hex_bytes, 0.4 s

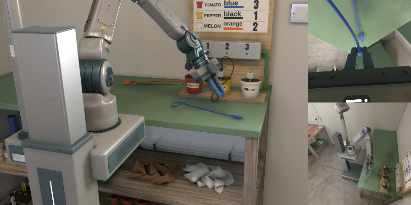R 231 438 1322, 51 83 -21, 72 -27 64, 13. Base. Camera 540, -1 33 94, 100 4 0

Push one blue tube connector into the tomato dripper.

B2A928442705B4ED17FFE800800800
